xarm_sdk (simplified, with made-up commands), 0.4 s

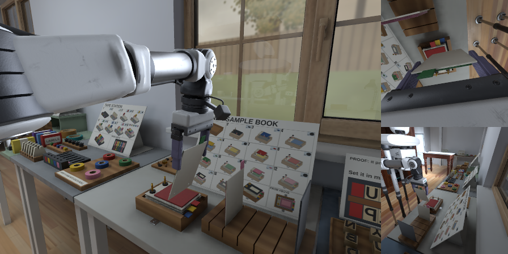R 589 -278 211, 0 11 -99, -100 -8 0, 100. Base. Camera 222 -593 392, 74 64 -21, 65 -76 -1
arm.set_servo_cartesian([588.8, -278.2, 211.1, -179.8, 6.2, -85.3])
arm.set_gripper_position(770)
base.move(0.0, 0.0, 0.0)

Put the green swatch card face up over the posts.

arm.set_servo_cartesian([622.8, -175.3, 201.6, -179.6, 16.9, -84.4])
arm.set_gripper_position(741)
base.move(-0.1, 0.0, 0.0)
